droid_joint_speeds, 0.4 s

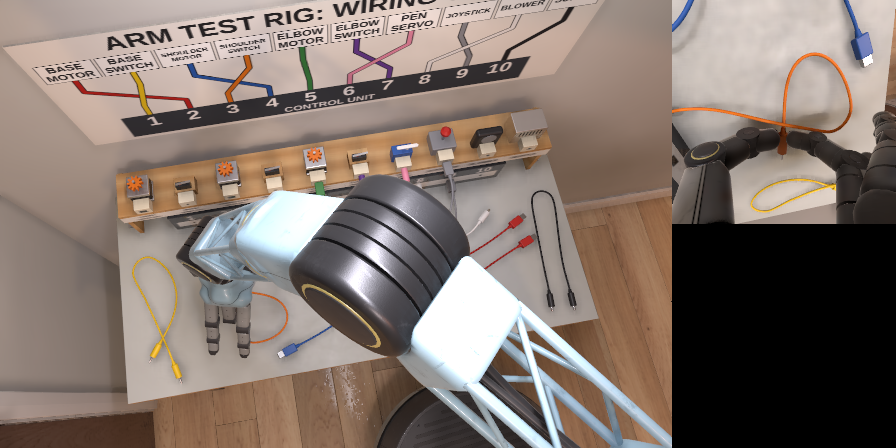R joints -34 67 7 86 -8 30 -114, 606 467 47, -6 2 -100, -93 37 6, 7, tips 0 -17 158, 30 116 163, 0 13 160, -30 117 164. Torso joints 766. Base. Camera 362 338 1157, 28 -8 -96, -27 -96 0

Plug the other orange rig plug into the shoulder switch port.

[-0.18, -0.22, -0.23, 0.06, 0.50, 0.06, 0.97, 1.00, 0.000, 0.000, 0.000, 0.000, 0.000, 0.000, 0.000, 0.000, 0.000, 0.000, 0.000, 0.000, 0.001, 0.000, 0.000, 0.000]
